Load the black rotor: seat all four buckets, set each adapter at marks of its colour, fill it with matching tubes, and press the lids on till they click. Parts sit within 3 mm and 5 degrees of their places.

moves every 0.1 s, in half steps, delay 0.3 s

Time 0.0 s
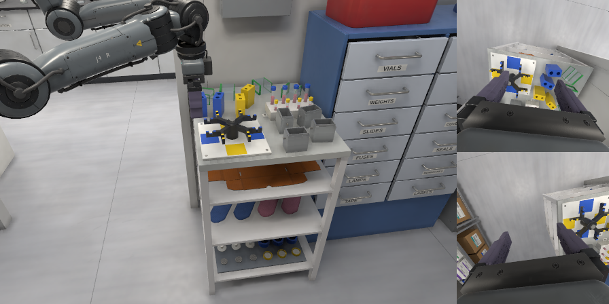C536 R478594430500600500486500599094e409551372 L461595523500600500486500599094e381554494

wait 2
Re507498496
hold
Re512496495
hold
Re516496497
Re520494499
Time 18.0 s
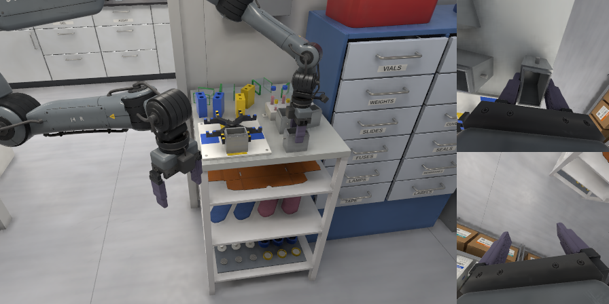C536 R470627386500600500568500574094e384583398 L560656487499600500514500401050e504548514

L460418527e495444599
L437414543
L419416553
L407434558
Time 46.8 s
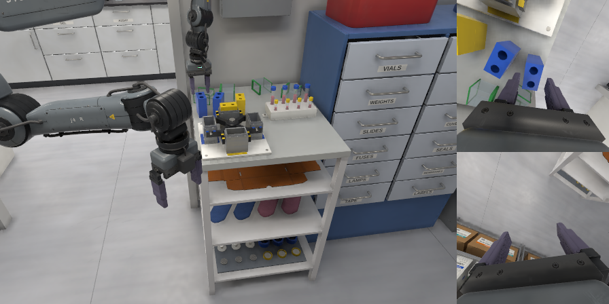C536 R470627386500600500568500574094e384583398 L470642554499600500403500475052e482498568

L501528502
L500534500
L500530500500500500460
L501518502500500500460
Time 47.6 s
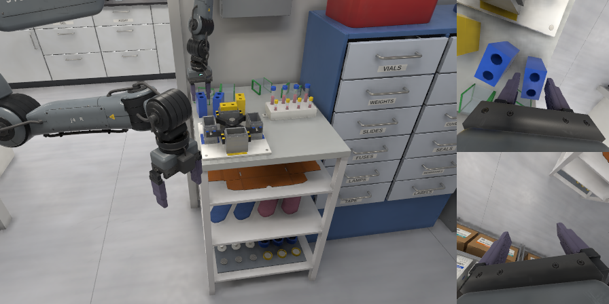C536 R470627386500600500568500574094e383583398 L471650554499600500403499475047e485506566

L501496502
L501478502
L500456500
L500430500e464428520
L500412500e450410522
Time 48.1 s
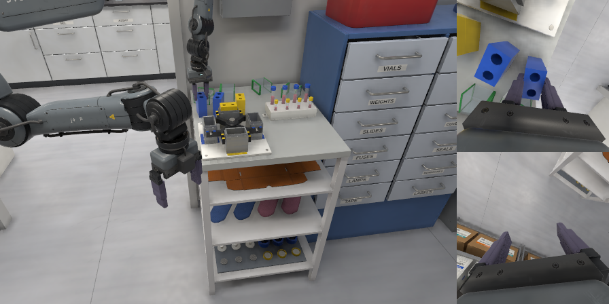C536 R470627386500600500568500574094e383583398 L471649554499600500403499475036e485506566

L502414499e449414514
L502428493
L507456471500502500500
L512484443500504500500
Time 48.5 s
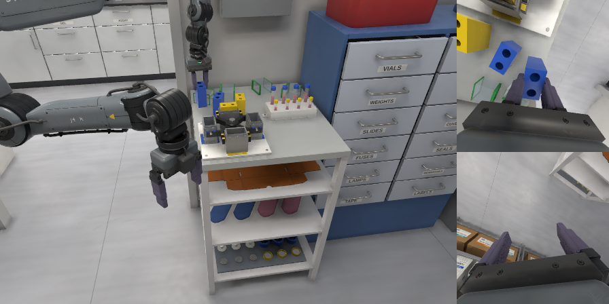C536 R470627386500600500568500574094e384583398 L471635554499600500403500475036e478491570

L520498409500506500500
L525500387500506500500
L527500380500506500500
L525500379498508501500
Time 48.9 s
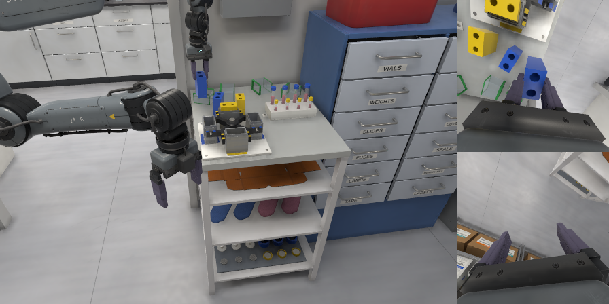C536 R470627386500600500568500574094e383583398 L472624547499600500403500476036e473482570

L525500381498508501500
L525500387500506500500
L520500412500504497500
L512500443499504498500
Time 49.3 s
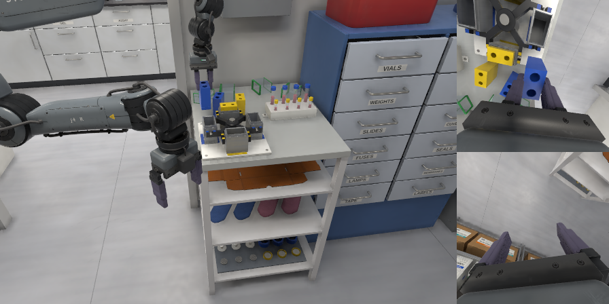C536 R470627386500600500568500574094e383583398 L478625521499600500402499482036e482495568

L505498475
L502498493
hold
hold
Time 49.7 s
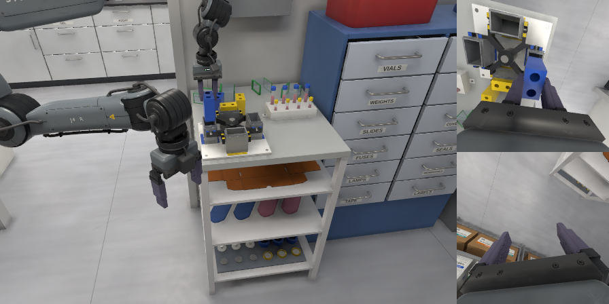C536 R470627386500600500568500574094e383583398 L482625502500600500401500485036e491509561

hold
L500504500501500502500
L500508500
L500516500
L498520501
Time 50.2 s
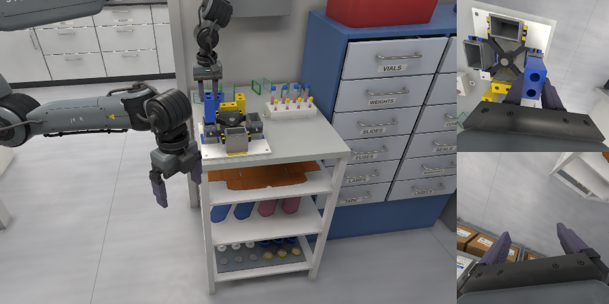C536 R470627386500600500568500574094e383583398 L482624501499600500401499486036e491510561

L500512500
L500504500
hold
hold
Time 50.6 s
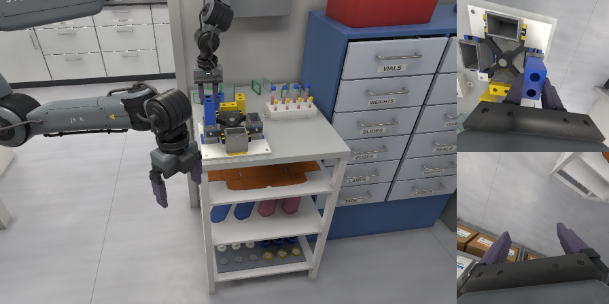C536 R470627386500600500568500574094e383583398 L482628501499600500401499486036e492512560

L500506500
L500516500
L500534500
L500548500
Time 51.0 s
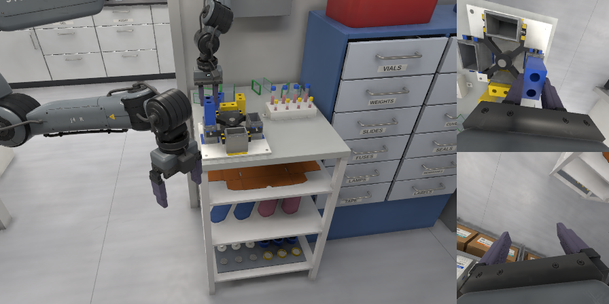C536 R470627386500600500568500574094e383583398 L482629501499600500401499486036e492513560

L500554500
L500552500500500500512
L500538500
L500522500
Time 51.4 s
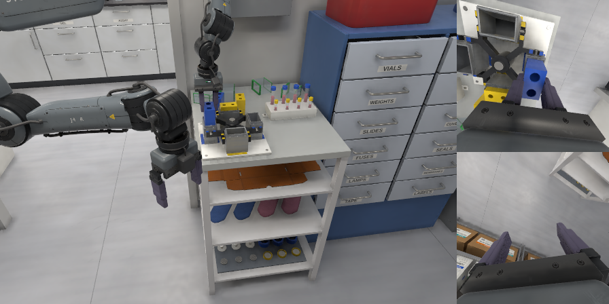C536 R470627386500600500568500574094e383583398 L482636501499600500401499486036e493517558

hold
hold
L500500500
hold
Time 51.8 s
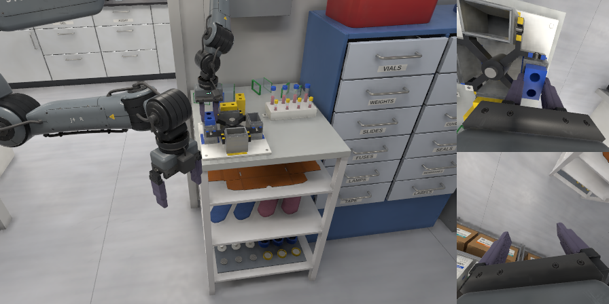C536 R470627386500600500568500574094e383583398 L482645501499600500401499486039e494523555

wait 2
L502482499
L501460502500502500503
L505440515
L506432532500504500500
